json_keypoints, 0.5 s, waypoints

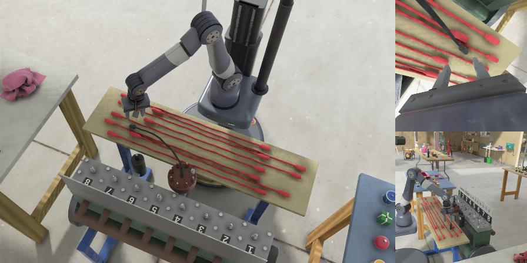R 402 -302 87, 6 -12 -99, 68 -72 13, 55. Base. Camera 1100 217 1419, -47 -15 -87, -37 93 4
{"arm": {"points": [395.1, -287.2, 205.6, 376.3, -275.1, 82.0, 427.0, -328.9, 91.5]}, "base": [0.0, 0.0, 0.000]}

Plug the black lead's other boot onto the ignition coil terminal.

{"arm": {"points": [389.0, -303.0, 196.7, 372.2, -298.9, 72.2, 429.7, -344.5, 85.3]}, "base": [-0.1, 0.1, 0.000]}
